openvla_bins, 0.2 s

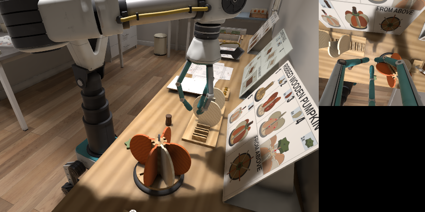R 109 6 600, -2 85 53, -67 38 -63, 20, tips 0 -16 199, 13 8 199, -15 9 199. Camera 1303, 1 -85 -53

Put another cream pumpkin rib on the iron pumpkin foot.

152 109 160 129 102 111 33 128 126 129 130 129 128 128 128 128
